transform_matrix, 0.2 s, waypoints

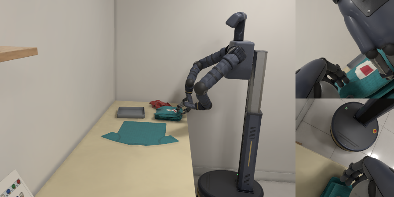R 433 -53 78, 65 -4 -76, -76 4 -65, 30, tips 15 24 124, 21 69 126, 4 69 126, -13 69 122, -28 71 109. L 440 81 78, 64 -4 -76, -76 4 -65, 25, tips 16 -29 124, 21 -69 125, 4 -69 125, -13 -66 121, -28 -68 109. Base. Camera 225 2248 726, 21 -95 -24, -97 -22 3
right matrix: -0.056 -0.762 0.645 0.433 -0.998 0.043 -0.036 -0.053 -0.001 -0.646 -0.763 0.078; gripper: 0.030; thumb: 0.015 0.024 0.124; index: 0.021 0.069 0.126; middle: 0.004 0.069 0.126; ring: -0.013 0.069 0.122; little: -0.028 0.071 0.109
left matrix: -0.057 -0.762 0.645 0.440 -0.998 0.042 -0.039 0.081 0.003 -0.646 -0.764 0.078; gripper: 0.025; thumb: 0.016 -0.029 0.124; index: 0.021 -0.069 0.125; middle: 0.004 -0.069 0.125; ring: -0.013 -0.066 0.121; little: -0.028 -0.068 0.109
base: 0.000 0.000 0.000

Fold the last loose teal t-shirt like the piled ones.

right matrix: -0.056 -0.765 0.641 0.422 -0.998 0.042 -0.037 -0.053 0.001 -0.642 -0.766 0.083; ring: -0.012 0.069 0.122; little: -0.028 0.071 0.110
left matrix: -0.057 -0.766 0.640 0.428 -0.998 0.043 -0.037 0.080 0.001 -0.641 -0.768 0.083; gripper: 0.022; thumb: 0.015 -0.031 0.123; middle: 0.004 -0.067 0.125; ring: -0.013 -0.064 0.122; little: -0.028 -0.066 0.109
